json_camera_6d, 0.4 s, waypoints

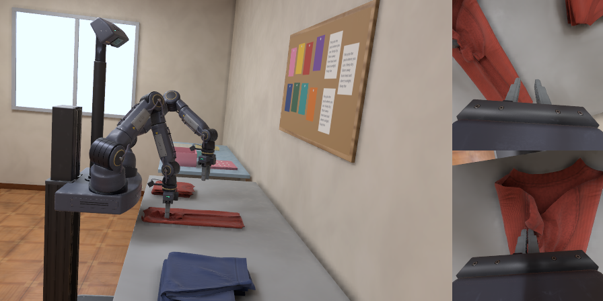R -277 304 1776, -10 98 16, -9 -17 98, 2. L -108 142 1965, -10 98 16, 41 -11 91, 29. Base. Camera 642, 10 -98 -16
{"right": {"position": [-0.277, 0.304, 1.776], "rotation": [-0.990, -0.083, -0.110, -0.095, -0.171, 0.981], "gripper": 0.002}, "left": {"position": [-0.108, 0.142, 1.965], "rotation": [-0.907, -0.155, 0.391, 0.409, -0.108, 0.906], "gripper": 0.029}, "base": [0.000, 0.000, 0.000]}

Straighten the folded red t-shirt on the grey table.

{"right": {"position": [-0.277, 0.304, 1.776], "rotation": [-0.991, -0.078, -0.110, -0.095, -0.167, 0.981], "gripper": 0.000}, "left": {"position": [-0.108, 0.142, 1.965], "rotation": [-0.907, -0.155, 0.391, 0.409, -0.108, 0.906], "gripper": 0.029}, "base": [0.000, 0.000, 0.000]}
